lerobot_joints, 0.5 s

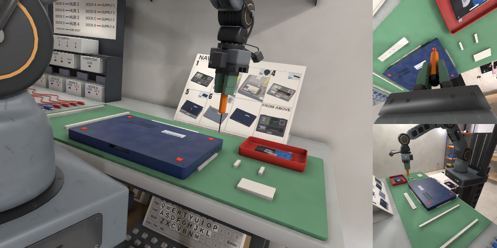R joints -1 35 82 0 63 -168, 588 7 179, 0 0 -100, -19 -98 0, 18. Torso joints 540. Base. Camera -9 -317 257, 78 57 -27, 61 -78 12
{"j1.pos": -0.8, "j2.pos": 35.4, "j3.pos": 81.7, "j4.pos": 0.1, "j5.pos": 62.7, "j6.pos": -168.4, "grip.pos": 19, "t1.pos": 539.9, "forward.pos": 0.0, "left.pos": 0.0, "turn_left.pos": 0.0}

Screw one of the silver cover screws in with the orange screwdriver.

{"j1.pos": -0.7, "j2.pos": 35.4, "j3.pos": 82.0, "j4.pos": 0.1, "j5.pos": 62.4, "j6.pos": -168.1, "grip.pos": 9, "t1.pos": 539.9, "forward.pos": 0.0, "left.pos": 0.0, "turn_left.pos": 0.0}
